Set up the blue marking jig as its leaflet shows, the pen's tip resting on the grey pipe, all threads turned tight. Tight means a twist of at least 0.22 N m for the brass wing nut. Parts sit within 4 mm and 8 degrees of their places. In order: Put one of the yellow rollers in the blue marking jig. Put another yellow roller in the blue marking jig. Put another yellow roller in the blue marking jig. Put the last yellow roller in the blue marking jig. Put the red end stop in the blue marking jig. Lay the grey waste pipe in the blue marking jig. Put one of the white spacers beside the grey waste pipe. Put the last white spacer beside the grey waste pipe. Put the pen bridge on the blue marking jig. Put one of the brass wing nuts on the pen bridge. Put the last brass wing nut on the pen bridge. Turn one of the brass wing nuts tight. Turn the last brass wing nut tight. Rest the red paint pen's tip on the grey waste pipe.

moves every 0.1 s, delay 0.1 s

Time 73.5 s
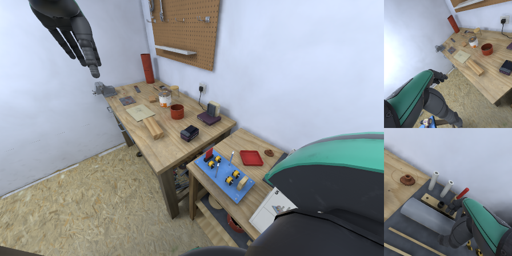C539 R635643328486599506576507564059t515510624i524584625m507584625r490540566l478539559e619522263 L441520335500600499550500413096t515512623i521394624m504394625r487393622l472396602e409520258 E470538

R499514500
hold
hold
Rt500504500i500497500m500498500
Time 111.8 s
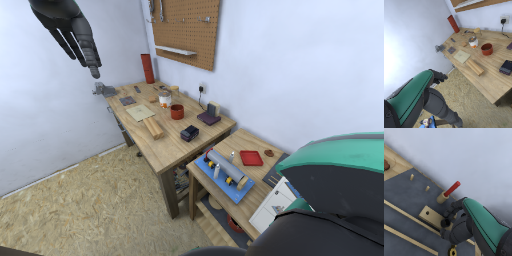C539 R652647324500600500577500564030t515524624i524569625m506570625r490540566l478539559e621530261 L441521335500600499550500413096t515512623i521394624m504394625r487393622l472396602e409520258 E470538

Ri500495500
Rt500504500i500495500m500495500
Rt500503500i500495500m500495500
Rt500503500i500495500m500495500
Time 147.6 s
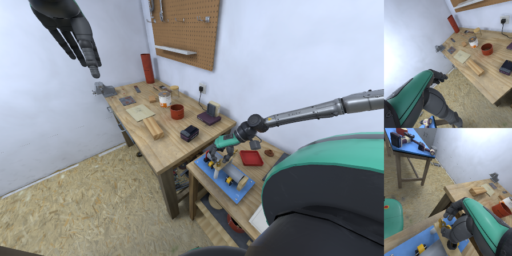C539 R532615337495599486403499525023t515528624i523566625m507566625r490540566l479539559e607517296 L441521335500600499550500413096t515512623i521394624m504394625r487393622l472396602e409520258 E470538

Rt547533485i503552492m500536504r498509535l500499513
Rt545550469i502562480m499567491r494551554l492521540
Rt520557458i501553472m498567478r492596530l483564537
Rt495546463i500528478r493588500l478581510
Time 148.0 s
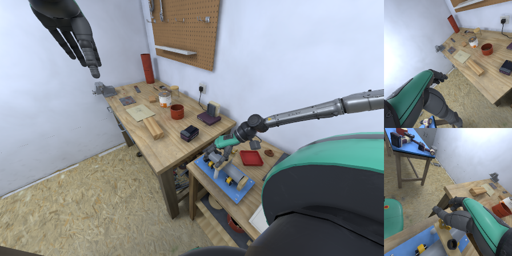C539 R532616337495599486403499525039t571577595i526631609m506631621r484589622l472560601e607517296 L441521335500600499550500413096t515512623i521394624m504394625r487393622l472396602e409520258 E470538

Rt487526479i500512489r499550482l486559488
Rt492508495i499500501m499503497r501513491l496522487
Rt498493506i493477519m499480513r502494504
Rt495479512i490445530m499433516r503454516l502483510
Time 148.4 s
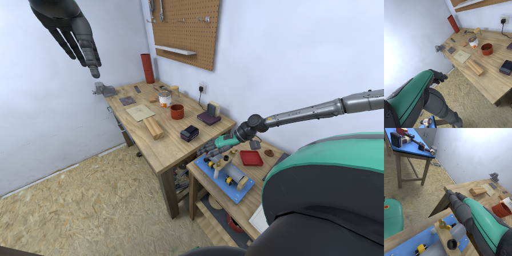C539 R532615337495599486403499525024t559600578i524636605m504643612r483636606l458618590e607517296 L441521335500600499550500413096t515512623i521394624m504394625r487393622l472396602e409520258 E470538

Rt484465511i493421522m501405483r505414495l512441510
Rt471457502i498430507m502423456r506417458l518424480
Rt472463494i500459497m502465456r505452451l515444460
Rt480478495i500488498l509480465
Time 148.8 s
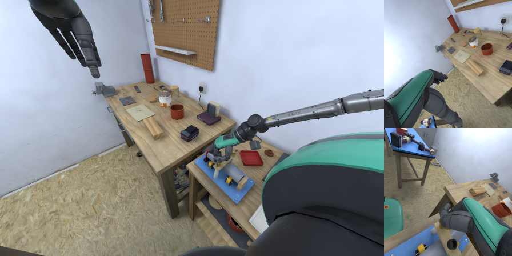C539 R532616337495599486403499525000t537562587i517557627m505546589r489543587l471546587e607517296 L441521335500600499550500413096t515512623i521394624m504394625r487393622l472396602e409520258 E470538

Ri500498499m501498493l503498486
Rt496498498m501500495r500500494l501500494
R501500500502498501500t499498497i500496499
R504500498504495504500t499499498
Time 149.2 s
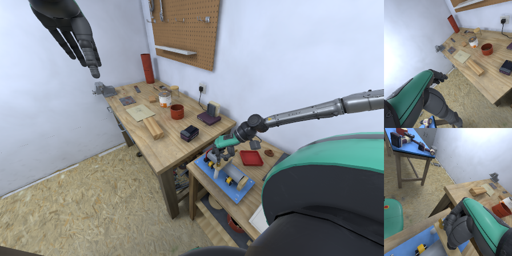C539 R532616337495599487403498524000t523545582i517549625m507544575r490540567l478539560e607517296 L441521335500600499550500413096t515512623i521394624m504394625r487393622l472396602e409520258 E470538

R507500496506492506500t499499499
R508500495508490507500t499499499i500499500
R508500495508489507500
R507500496507490507500
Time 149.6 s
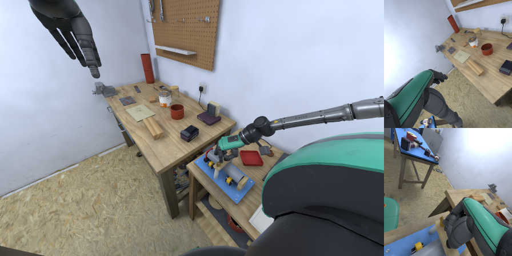C539 R534616336488599495401489513000t522544580i517548625m507544574r490540566l478539560e609518292 L441521335500600499550500413096t515512623i521394624m504394625r487393622l472396602e409520258 E470538

R505505497505493505500
R502512498
R499514497
R496510494
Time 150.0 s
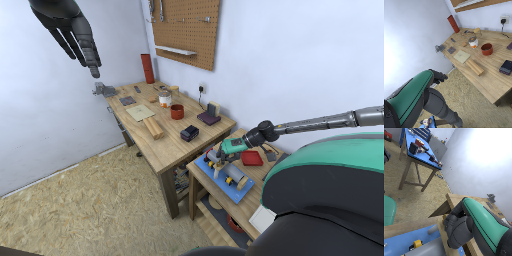C539 R535619334482598499402482504000t521544580i517548624m507544574r490540566l478539560e611522291 L441521335500600499550500413096t515512623i521394624m504394625r487393622l472396602e409520258 E470538

R490505494
R482501495
R479500503
R482500513
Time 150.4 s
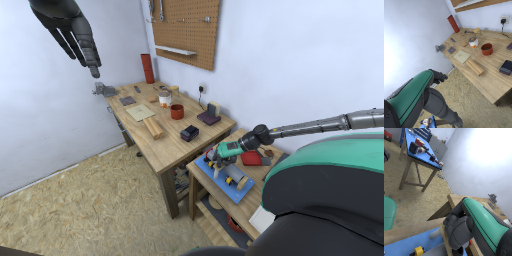C539 R529621333483598499402483504000t521544580i518544623m507544574r490540566l478539560e610525293 L441521335499600499550500413096t515512623i521394624m504394625r487393622l472396602e409520259 E470538

R491500520i500502501
R502499523i499503501
R512499520i499504501
R521499512i499503501
